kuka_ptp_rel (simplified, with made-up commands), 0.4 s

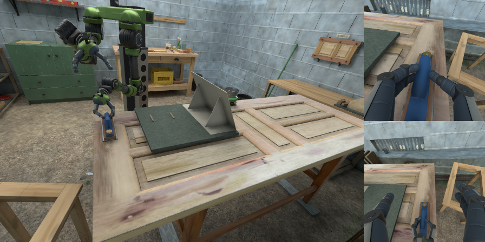R joints -50 64 62 53 -86 68, 499 466 1157, 32 75 -57, 92 -39 0, 124, tips 0 -71 146, 12 70 147, -12 70 146. L joints 21 -12 132 0 -56 112, 468 459 885, 33 78 -54, 91 -40 -3, 18, tips 0 15 142, 12 -17 145, -12 -21 146. Torso joints 496. Base. Camera 904 1235 1373, -73 -47 -51, -58 81 10

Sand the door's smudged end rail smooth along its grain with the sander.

R: PTP_REL {A1 -0.07, A2 0.22, A3 -0.58, A4 -0.06, A5 0.20, A6 -0.21}
L: PTP_REL {A1 9.28, A2 12.65, A3 -13.42, A4 9.97, A5 -0.15, A6 -9.81}
L: GRIP(2.6)
SET_base({forward -0.4, left -0.3, turn_left -0.05})
